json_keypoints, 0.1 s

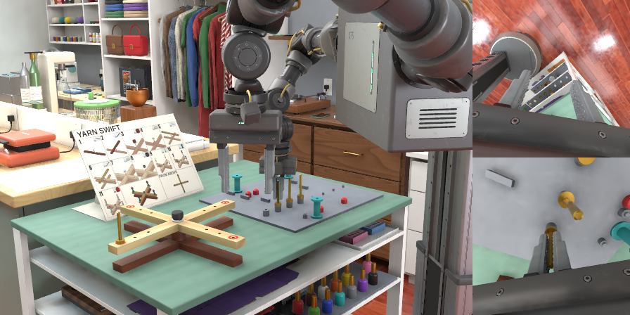R 207 -522 63, 0 0 -100, -96 29 0, 7. L 401 259 335, 0 0 -100, 96 -27 0, 60. Base. Camera 509 1138 600, -10 -97 -24, -99 11 -1
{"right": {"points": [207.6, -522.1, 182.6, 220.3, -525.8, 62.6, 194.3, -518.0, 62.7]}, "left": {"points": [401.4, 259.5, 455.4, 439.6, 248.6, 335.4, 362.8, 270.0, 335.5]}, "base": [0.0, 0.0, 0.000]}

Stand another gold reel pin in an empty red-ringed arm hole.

{"right": {"points": [207.8, -522.3, 192.5, 217.1, -524.9, 72.4, 197.7, -519.1, 72.5]}, "left": {"points": [401.5, 259.4, 455.5, 439.7, 248.4, 335.4, 362.8, 269.8, 335.5]}}
